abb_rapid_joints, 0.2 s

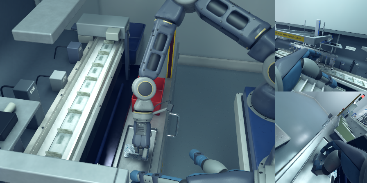R joints 34 68 47 117 -23 17 -72, 575 -1 22, -10 0 -100, 1 100 -1, 18, tips 14 17 91, 14 59 91, 5 37 56, -8 35 50. L joints 60 -5 -10 133 86 68 -61, 497 349 460, 64 -61 -46, -74 -66 -16, 81, tips 13 10 103, 18 -89 104, 3 -89 105, -11 -90 102. Torso joints 519. Camera 495 589 802, 14 -74 -65, -98 -18 0
T_ROB_R: MoveAbsJ [33.5,67.6,46.7,116.6,-23.4,16.6,-71.7], vmax, fine, tool0;
T_ROB_R: g_MoveTo 18.3;
T_ROB_R: Set_thumb [13.8,16.8,91.0];
T_ROB_R: Set_index [14.3,58.6,91.5];
T_ROB_R: Set_middle [5.0,36.9,56.1];
T_ROB_R: Set_ring [-8.2,34.7,50.0];
T_ROB_L: MoveAbsJ [59.6,-4.8,-10.1,133.3,85.6,68.0,-60.6], vmax, fine, tool0;
T_ROB_L: g_MoveTo 80.6;
T_ROB_L: Set_thumb [12.6,10.3,103.3];
T_ROB_L: Set_index [17.8,-89.0,104.3];
T_ROB_L: Set_middle [3.3,-89.5,105.3];
T_ROB_L: Set_ring [-10.6,-90.1,102.1];
Set_torso [518.9];

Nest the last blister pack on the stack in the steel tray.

T_ROB_R: MoveAbsJ [32.8,69.6,45.8,114.7,-22.2,17.9,-73.1], vmax, fine, tool0;
T_ROB_R: g_MoveTo 14.8;
T_ROB_R: Set_thumb [14.2,18.3,90.0];
T_ROB_R: Set_index [14.9,54.9,90.0];
T_ROB_R: Set_middle [5.0,37.7,55.7];
T_ROB_R: Set_ring [-8.2,35.4,50.2];
T_ROB_L: MoveAbsJ [59.6,-4.8,-10.1,133.3,85.6,68.0,-60.5], vmax, fine, tool0;
